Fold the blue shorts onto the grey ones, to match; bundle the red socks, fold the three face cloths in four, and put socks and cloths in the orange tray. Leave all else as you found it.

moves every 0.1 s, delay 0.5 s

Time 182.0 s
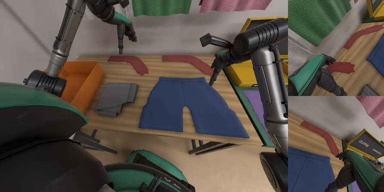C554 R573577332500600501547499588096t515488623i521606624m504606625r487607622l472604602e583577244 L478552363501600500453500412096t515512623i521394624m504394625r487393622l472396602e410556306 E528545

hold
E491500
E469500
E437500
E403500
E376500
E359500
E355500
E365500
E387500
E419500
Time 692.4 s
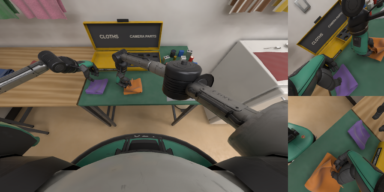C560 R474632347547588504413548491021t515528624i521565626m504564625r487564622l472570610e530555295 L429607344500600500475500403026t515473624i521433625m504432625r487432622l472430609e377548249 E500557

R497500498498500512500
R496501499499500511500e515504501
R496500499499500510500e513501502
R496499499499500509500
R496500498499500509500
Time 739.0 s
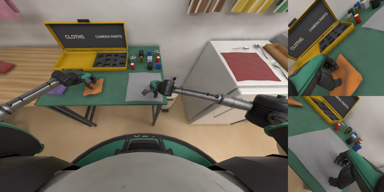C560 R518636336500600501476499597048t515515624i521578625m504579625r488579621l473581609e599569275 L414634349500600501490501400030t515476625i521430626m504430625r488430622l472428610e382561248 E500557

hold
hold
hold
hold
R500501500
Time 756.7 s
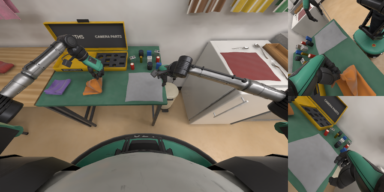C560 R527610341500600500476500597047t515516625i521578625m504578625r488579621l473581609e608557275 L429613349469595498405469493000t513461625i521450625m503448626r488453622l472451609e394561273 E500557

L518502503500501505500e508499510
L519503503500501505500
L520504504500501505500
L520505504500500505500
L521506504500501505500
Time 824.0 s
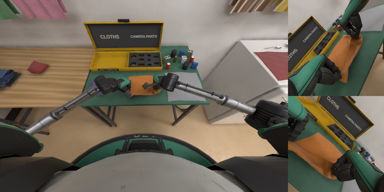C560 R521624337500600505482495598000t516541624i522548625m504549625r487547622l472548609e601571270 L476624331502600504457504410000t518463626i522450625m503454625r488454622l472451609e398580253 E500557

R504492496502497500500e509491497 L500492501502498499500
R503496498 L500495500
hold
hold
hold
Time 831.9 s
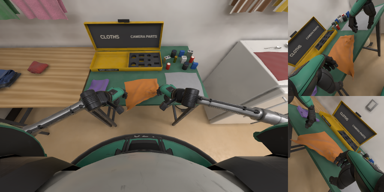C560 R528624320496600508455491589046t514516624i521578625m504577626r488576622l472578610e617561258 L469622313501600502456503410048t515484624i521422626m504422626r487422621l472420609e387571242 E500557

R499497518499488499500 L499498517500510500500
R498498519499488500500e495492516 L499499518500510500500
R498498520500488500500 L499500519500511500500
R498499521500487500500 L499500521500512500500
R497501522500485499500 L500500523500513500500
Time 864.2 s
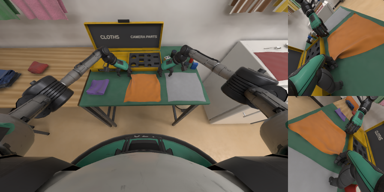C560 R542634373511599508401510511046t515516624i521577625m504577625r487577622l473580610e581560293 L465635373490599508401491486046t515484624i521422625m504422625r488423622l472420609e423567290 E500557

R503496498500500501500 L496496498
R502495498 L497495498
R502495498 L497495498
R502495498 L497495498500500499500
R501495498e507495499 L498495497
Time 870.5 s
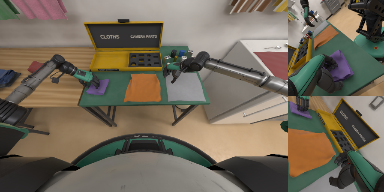C560 R540615348500600500443500582046t515516624i521577625m504577625r487577622l473580610e614551271 L412635346496600500400496502048t515484624i521422625m504421625r488422622l472420609e395565271 E500557

L503500500t500495500i500505500m500505500r500505500l500506500
L503500500500500501500r500505500
L503499500t500496500i500505500m500505500r500506500l500506500
L503499499500500501500t500497500i500505500m500505500r500506500l500506500
L503500499t500497500r500506500l500506500
L503500500500500501500t500497500i500505500m500504500r500506500l500505500
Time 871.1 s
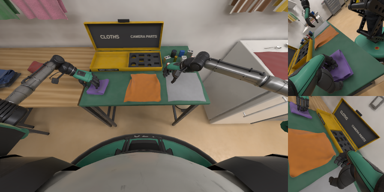C560 R540615348500600500443500582046t515516624i521577625m504577625r487577622l473580610e614551271 L412635346497600500400497501046t515483624i521423625m504422625r488423622l472421609e395565271 E500557

L504500500t500496500i500505500m500504500r500506500l500505500
L504500500500500501500m500504500r500506500l500505500
L503500499500500501500t500496500i500505500m500504500r500506500l501505500
L503499500500500501500t499496500i500505500m500504500r500506500l501505500
L503500500t499496500i500505500m500504500r500506500l500505500
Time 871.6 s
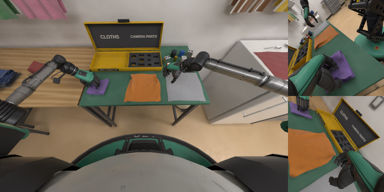C560 R540615348500600500443500582046t515516624i521577625m504577625r487577622l473580610e614551271 L414635346495600501400495501033t515478624i521430625m504430625r488432622l472431609e395565270 E500557

L504500500500500501500t500496500i500505500m500504500r500506500l500505500
L504500499t500495500i500505500m500505500r500506500l500505500
L503500500500500501500t500495500i500505500m500505500r500506499l500505500
L503500500t500495500i500505500m500505500r500506499l500505500
L503500500500500501500t500495500i500506500m500505500r500505500l500505500
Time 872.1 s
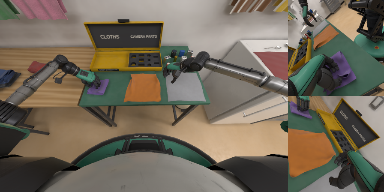C560 R540615348500600500443500582046t515516624i521577625m504577625r487577622l473580610e614551271 L416635346494600500400494501021t515473624i521438625m504436625r488441622l473438609e395566270 E500557

L503500499t500494500i500506500m500505500l500505500
Lt500494500i500506499m500505500r500502500l500504500
L501500500t500494500i499506498m500505500
Lt500493500m500505500
Lt500492499m500506499
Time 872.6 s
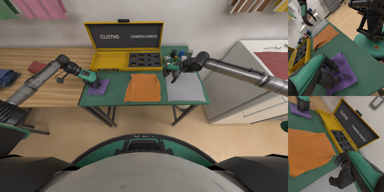C560 R540615348500600500443500582046t515516624i521577625m504577625r487577622l473580610e614551271 L417635346492600500400492501008t515467624i521445626m504443625r488450621l472446609e395566270 E500557

Lt500491499m500505499
Li500499501m500502499
Lt502484494i500504498m500504497
Lt503474489i499511496m501508496
Lt504469485i498516493m501510495
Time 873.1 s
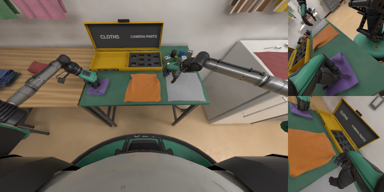C560 R540615348500600500443500582046t515516624i521577625m504577625r487577622l473580610e614551271 L418635346491600500400491501000t515462626i521452625m504449626r487453622l472451609e395566270 E500557

hold
hold
hold
L500497500t504475488
L500494500t503488494i497507496m500499498r499492501l498493501
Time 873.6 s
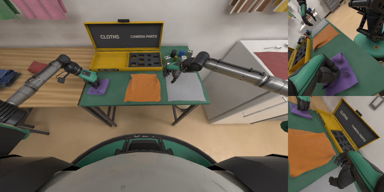C560 R540615348500600500443500582046t515516624i521577625m504577625r487577622l473580610e614551271 L418635346491600500400491501000t513455624i522449626m504452625r487453622l472451609e395566270 E500557

L499493500t501513501i499490501m499483501r499483501l498483502
L500493500500500499500t502525502i499476501m500471502r499473502l500471500
L500495500t501531502i499478500m500477501r500476499
L500496500t500524501i498482499m501486499r501485499
L500498500500500499500i499490499m501494498r501493498l501494499
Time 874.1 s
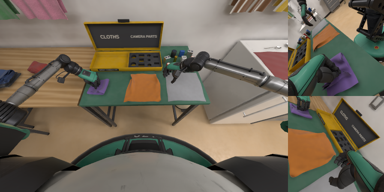C560 R540615348500600500443500582046t515516624i521577625m504577625r487577622l473580610e614551271 L418634346491600500400491501000t514452623i523450626m504451625r487452622l472450609e395566269 E500557

hold
L500500501500500499500
L500500501500500498500
L499499502
L499500502500500499500
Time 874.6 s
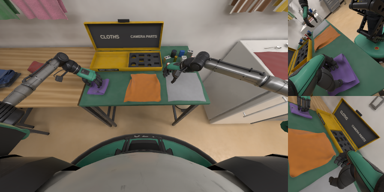C560 R540615348500600500443500582046t515516624i521577625m504577625r487577622l473580610e614551271 L418632346493600500400493501044t515483625i521424625m504424625r487423622l472421609e394565269 E500557

L500500502500501499500
L500500502500501498500
L499500502
hold
hold
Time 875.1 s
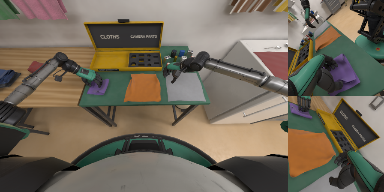C560 R540615348500600500443500582046t515516624i521577625m504577625r487577622l473580610e614551271 L418632347495600500400495502048t515485625i521422625m504422625r487421621l472419609e395565270 E500557

L500500500
L500502500500500499500
L500503500
L500504500
L500505500
hold
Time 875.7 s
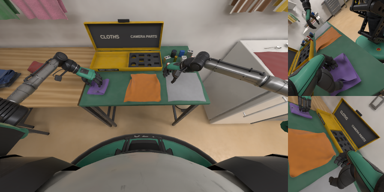C560 R540615348500600500443500582046t515516624i521577625m504577625r487577622l473580610e614551271 L418632348497600500400497502048t515485625i521422625m504422625r487421621l472419609e396565271 E500557

hold
hold
hold
L500500500
L499501500
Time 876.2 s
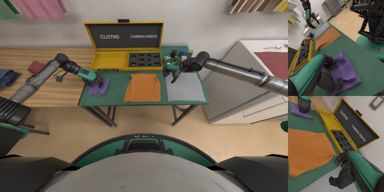C560 R540615348500600500443500582046t515516624i521577625m504577625r487577622l473580610e614551271 L418634348498600500400498502048t515485625i521422625m504422625r487421621l472419609e397566272 E500557

L500502500500499500500
L500502500
L500502500
hold
L500502500
Lt501500499
hold
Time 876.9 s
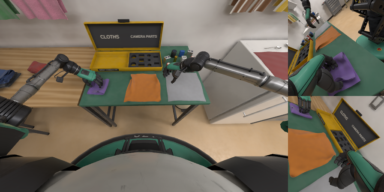C560 R540615348500600500443500582046t515516624i521577625m504577625r487577622l473580610e614551271 L418635348498600500400498501048t515485625i521422625m504422625r487421621l472419609e397566272 E500557

hold
L500500500500500501500
Li499500500
Lt500500501
L500501500500500499500
L499501500500500498500
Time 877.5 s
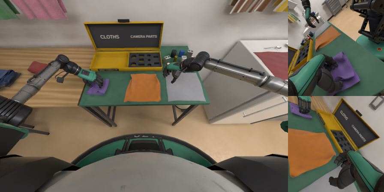C560 R540615348500600500443500582046t515516624i521577625m504577625r487577622l473580610e614551271 L417635348498600500400498502048t515485624i521422625m504422625r487421621l472419609e397567272 E500557

hold
hold
Li500501500
hold
hold
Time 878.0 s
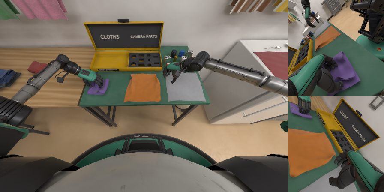C560 R540615348500600500443500582046t515516624i521577625m504577625r487577622l473580610e614551271 L417635348498600500400498502048t515485625i521422625m504422625r487421621l472419609e397567272 E500557

L501501500t500494500i500505500m500504501r500505500l501505500
L503501500
L504500500i500505500m500505500
L503500500t500495500i500505500m500506500r500505500l500504500
L502501500t500495500i500505500m500505500l500504500
L503501500500500501500t500495500i500505500m500505500r500504500l500504500
L503500500t500495500i500506500m500505500r500504500l500505500
L503500500t499494500i500506500m500505500r500504500l500505500
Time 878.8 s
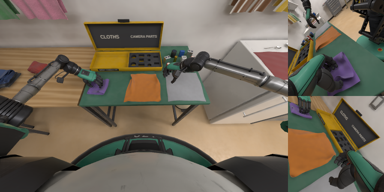C560 R540615348500600500443500582046t515516624i521577625m504577625r487577622l473580610e614551271 L418635348499600500400499502040t515480625i521425626m504425626r487426621l473424609e397567272 E500557

L503501500t499494500i500506500m500505500r500504500l500505500
L503501500t500494500i500506500m500505500r500504500l500505500
L503500500500500501500t500494500i500506500m500505500r500504500l500505500
L503501500t500494500i500507500m500505500r500504500l500505500
L503501500t500493499i500507499m500506499r500504500l500505500
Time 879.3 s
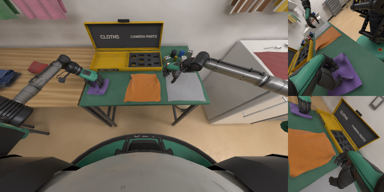C560 R540615348500600500443500582046t515516624i521577625m504577625r487577622l473580610e614551271 L420635348498600500400498502027t516474625i521432626m504433625r487431621l473430609e397567272 E500557

L503501500t500493499i500508499m500506499r500504500l500505500
L503501500t500493499i500507499m500505500r500504500l500505500
L503500500500500501500i500506499m500505500r500504500l500505500
L503500499t500494500i500507500m500505500r500505500l500505500
L502501500t501495500m500506500r500505500l500505500
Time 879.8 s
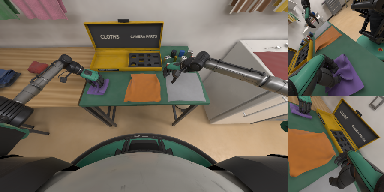C560 R540615348500600500443500582046t515516624i521577625m504577625r487577622l473580610e614551271 L422635348498600500400498502011t515466625i521440626m504440626r487438621l473437609e397567272 E500557

L501501500t501497499i500507499m500506499r500505500l500506500
Li500503499m500507499r500505500l500505500
Lt501488497i499506498m500503498r500507500
Lt503476492i498511496m500505497
Lt504467486i498516493m500507495
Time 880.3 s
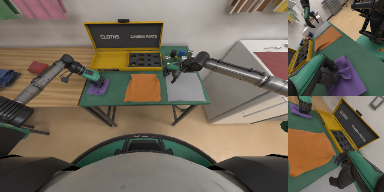C560 R540615348500600500443500582046t515516624i521577625m504577625r487577622l473580610e614551271 L423635348497600500400497502002t514463626i521446626m504446626r487444621l472445609e397567272 E500557

Lt505466484i498518492m501509495
Li498519492
L500501500
Li496518492
Li496518492
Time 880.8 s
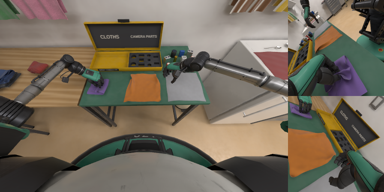C560 R540615348500600500443500582046t515516624i521577625m504577625r487577622l473580610e614551271 L423635348497600500400497502000t514462626i521447626m504448626r487452622l472451609e397567272 E500557

hold
Lt505467485
hold
hold
L500500500
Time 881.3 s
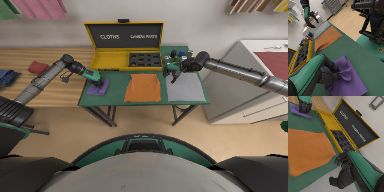C560 R540615348500600500443500582046t515516624i521577625m504577625r487577622l473580610e614551271 L423635348497600500400496502000t514461625i520447626m505448626r487453621l472451609e397567272 E500557

L500496500500500501500
L501491500500500502500
L502486500500500503500
L502484500500500504500e493491499
L503483500500500505500
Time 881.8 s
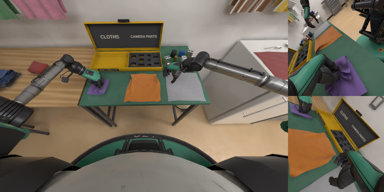C560 R540615348500600500443500582046t515516624i521577625m504577625r487577622l473580610e614551271 L423635348496600500400496502000t515461625i525447626m505447626r487453621l472451609e397567272 E500557

L505483501500500505500
L509484501500499505500
L513484502500499505500
L517486502500499505500
L519489502500499505500
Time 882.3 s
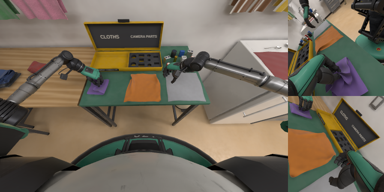C560 R540615348500600500443500582046t515516624i521577625m504577625r487577622l473580610e614551271 L424628348490600500401490502000t515461625i525447626m505447626r487453621l472451609e395564271 E500557

L519494502499499506500
L518497503499500506500
L517499502500500505500
L516499502501500505500
L513499501500500505500
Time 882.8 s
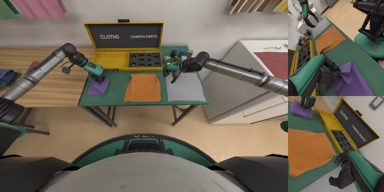C560 R540615348500600500443500582046t515516624i521577625m504577625r487577622l473580610e614551271 L431621349481598500402481500000t515461625i525447626m505447626r487453621l472451609e395563272 E500557

L512499501500500504500
L507500501
hold
hold
hold
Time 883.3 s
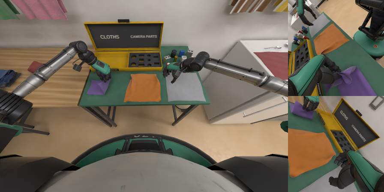C560 R540615348500600500443500582046t515516624i521577625m504577625r487577622l473580610e614551271 L439620350471596500404471500000t515461625i525448626m505447626r487453621l472451609e399563277 E500557

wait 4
L506501500500500502500
L512503500500501505500
L517506501500501507500
L518508502500500509500
L519510501500500510500
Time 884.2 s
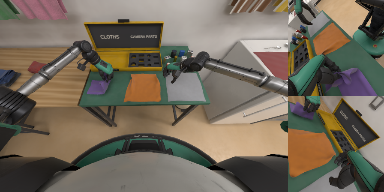C560 R540615348500600500443500582046t515516624i521577625m504577625r487577622l473580610e614551271 L441620350469595500405469499000t515461625i525448626m505447626r487453621l472451609e400563277 E500557

L519511500500500510500
L517513499500500510500
L515513500501500510500
L512512500501501509500
L509510500500501507500
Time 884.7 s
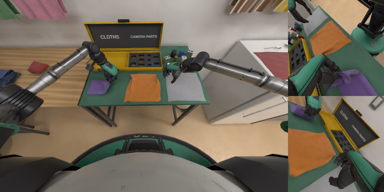C560 R540615348500600500443500582046t515516624i521577625m504577625r487577622l473580610e614551271 L447623351458591500409458500000t515461625i525448626m505447626r487453621l472451609e406565282 E500557

L505506500500500504500
hold
hold
hold
hold
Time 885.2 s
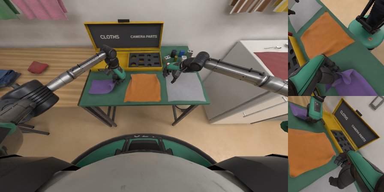C560 R540615348500600500443500582046t515516624i521577625m504577625r487577622l473580610e614551271 L455629351443582500418443500000t515461625i525448626m505447626r487453621l472451609e415567287 E500557

L501501500500500495500t503472487i495515493m500508495r500498500l500499500
L503503500500500490500t502488494i496504497m499499498r500491501l500494500
L503504500500499487500t501506498i497490499m499489499r499484501l499485501
L502503500500499487500t501514499i499488499m500487499r500483500l499481501
L503502499500500487500t501517501i499486499m500486500l500488500
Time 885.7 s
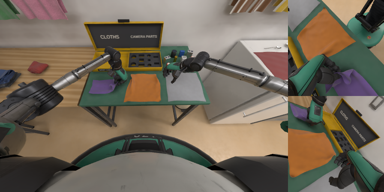C560 R540615348500600500443500582046t515516624i521577625m504577625r487577622l473580610e614551271 L455630351441581500419441500000t515461625i525448626m505447626r487453621l472451609e416567287 E500557

L503501500500500487500i499491500m500493500r501493499l501494499
L503501500500500487500t500504501i500497500l501497499e492502493
L503501500500500486500m500501500r500498500
L504501500500500486500
L504500500500500487500t500499500i500501500
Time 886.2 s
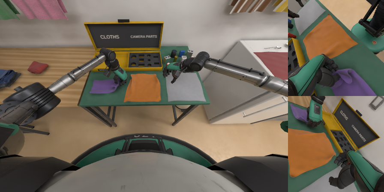C560 R540615348500600500443500582046t515516624i521577625m504577625r487577622l473580610e614551271 L458632351458591500409458500015t515467623i521438625m504436625r487437622l471435610e412569283 E500557

L504500500500500487500
L504500500500500487500
L504499500500500487500
L504500499500500487500
L505500499500500487500
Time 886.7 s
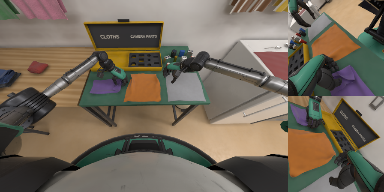C560 R540614348500600500443500582046t515516624i521577625m504577625r487577622l473580610e614551271 L460633351481598500402481500027t515474625i521432625m504432625r487432621l472430609e409571280 E500557

L505499500500500487500
L505499500501499488500
L505499500500499488500
L506499500500500488500
L507499500500500488500
